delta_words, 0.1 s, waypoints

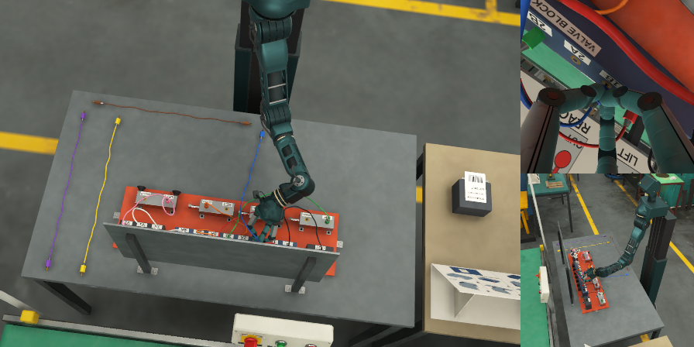R 113 1832 528, -24 74 -63, 97 21 -12, 0, tips 0 -12 150, -1 -1 145, -11 6 151. Base. Camera 1927, 6 92 38, 100 -6 0

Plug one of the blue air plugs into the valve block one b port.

R right 0 close 1t500513493i492495494m520488486 B501500500
